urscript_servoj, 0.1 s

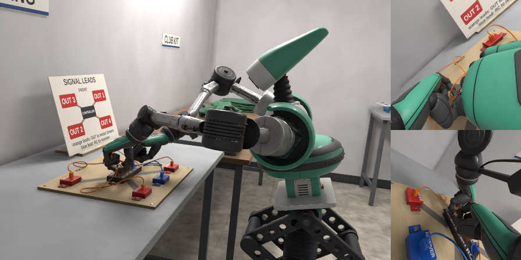R joints 130 5 -116 102 -139 35 -87, 509 204 46, 26 27 -93, 65 66 37, 0, tips 26 80 93, 20 105 124, 6 43 74, -10 40 66, -21 39 59. L joints 133 70 -119 117 68 -58 53, 560 265 36, 3 1 -100, -100 1 -3, 0, tips 17 -36 107, 19 -55 109, 7 -45 62, -10 -43 56, -22 -42 51. Torso joints 158. Base. Camera 39 1367 419, 24 -95 -19, -96 -26 8
servoj([2.2681, 0.0929, -2.0329, 1.7781, -2.4347, 0.6055, -1.5227]) # right
rq_move(255) # right
set_thumb([0.026, 0.080, 0.093]) # right
set_index([0.020, 0.105, 0.124]) # right
set_middle([0.006, 0.043, 0.074]) # right
set_ring([-0.010, 0.040, 0.066]) # right
set_little([-0.021, 0.039, 0.059]) # right
servoj([2.3196, 1.2155, -2.0747, 2.0333, 1.1802, -1.0191, 0.9301]) # left
rq_move(255) # left
set_thumb([0.017, -0.036, 0.107]) # left
set_index([0.019, -0.055, 0.109]) # left
set_middle([0.007, -0.045, 0.062]) # left
set_ring([-0.010, -0.043, 0.056]) # left
set_little([-0.022, -0.042, 0.051]) # left
set_torso([0.158])
set_base([0.000, 0.000, 0.0000])

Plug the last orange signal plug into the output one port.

servoj([2.2680, 0.0899, -2.0333, 1.7717, -2.4316, 0.6022, -1.5254]) # right
set_thumb([0.026, 0.084, 0.087]) # right
set_index([0.021, 0.105, 0.124]) # right
set_middle([0.006, 0.044, 0.074]) # right
servoj([2.3151, 1.2159, -2.0790, 2.0344, 1.1770, -1.0171, 0.9322]) # left
rq_move(254) # left
set_thumb([0.021, -0.059, 0.090]) # left
set_index([0.024, -0.032, 0.091]) # left
set_ring([-0.010, -0.044, 0.055]) # left
set_little([-0.021, -0.041, 0.051]) # left
set_base([0.000, 0.000, -0.0003])
